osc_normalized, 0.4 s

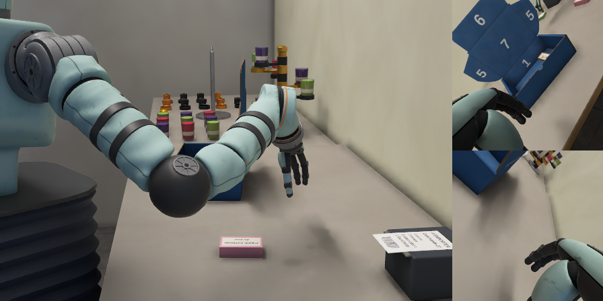R 464 -397 100, 6 -12 -99, 90 44 0, 69, tips 13 -1 105, 18 80 105, 3 80 105. L 428 239 150, 0 0 -100, -62 78 0, 55, tips 12 -5 105, 17 -73 105, 4 -73 105. Base. Camera -391 -1159 464, 64 73 -25, 75 -66 -2

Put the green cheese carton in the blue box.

[0.347, -0.567, -0.062, 0.001, -0.002, -0.551, -0.70, 0.000, 0.000, 0.000, 0.000, 0.000, 0.000, 0.000, 0.000, 0.000, 0.000, 0.000, 0.000, 0.000, 0.000, 0.000, -0.38, 0.000, 0.000, 0.000, 0.000, 0.000, 0.000, 0.000, 0.000, 0.000, 0.000, 0.000, 0.000]
